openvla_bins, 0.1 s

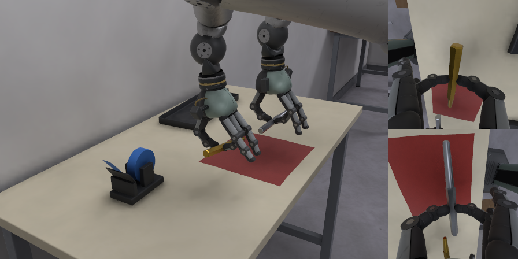R 212 -18 1054, 8 94 35, 82 13 -55, 7, tips 0 -15 129, 23 78 145, 0 10 131, -23 77 145. L 62 46 907, 14 94 31, -82 -7 57, 11, tips 0 14 129, 23 -87 141, 0 -14 130, -23 -78 145. Base. Camera 510, -2 -92 -39

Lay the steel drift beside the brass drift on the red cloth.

130 138 133 128 130 126 0 128 128 128 128 128 128 128 128 128 128 128 128 128 128 128 128 128 128 0 128 128 128 128 128 128 128 128 128 128 128 128 128 128 128
